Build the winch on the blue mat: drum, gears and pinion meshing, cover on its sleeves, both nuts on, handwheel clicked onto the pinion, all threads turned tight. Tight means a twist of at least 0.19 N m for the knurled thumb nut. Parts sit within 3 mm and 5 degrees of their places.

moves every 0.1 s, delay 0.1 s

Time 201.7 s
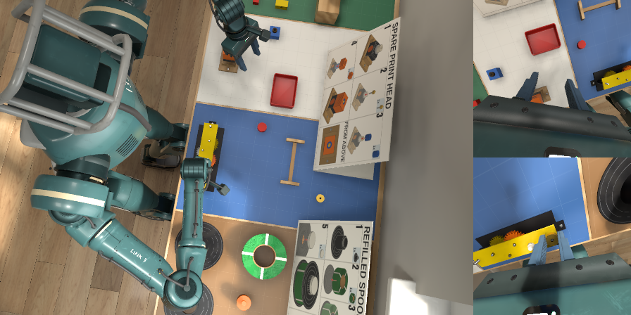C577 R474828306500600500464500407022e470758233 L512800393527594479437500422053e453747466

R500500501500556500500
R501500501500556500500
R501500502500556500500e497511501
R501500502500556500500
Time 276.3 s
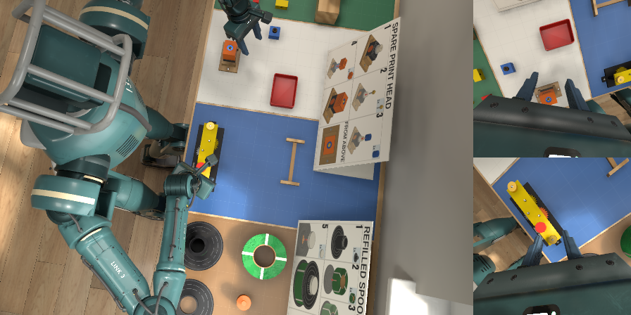C577 R478807307519594529583500445039e458738219 L513800405527594479437500422053e443744468

R504485486
R503493493
R501498497
hold
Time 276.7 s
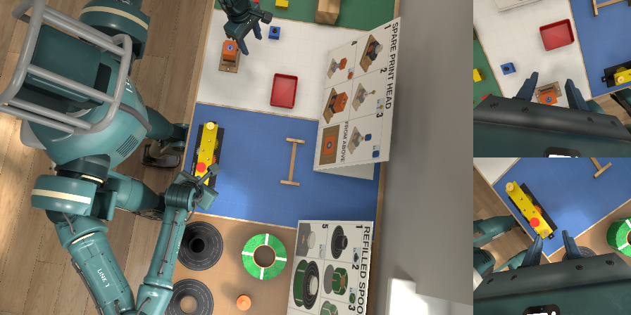C577 R480800301519594529583500445039e450735213 L513800405527594479438500422053e443744468

hold
hold
hold
hold
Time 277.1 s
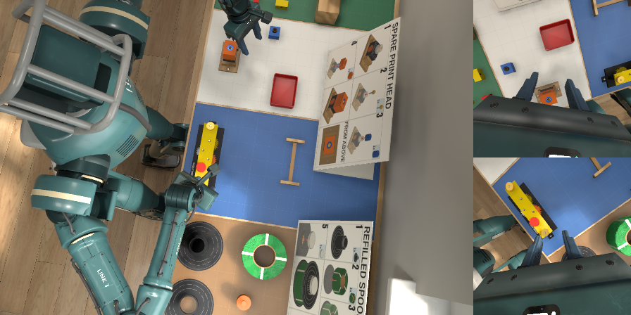C577 R480800301519594529583500445039e450735213 L513800405527594479438500422053e443744468

hold
hold
hold
hold
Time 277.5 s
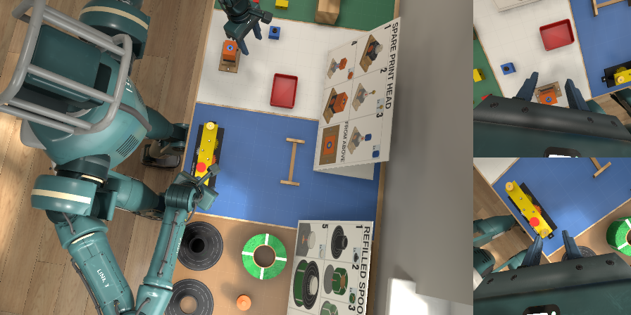C577 R480800301519594529583500445039e450735213 L513800405527594479438500422053e443744468

done
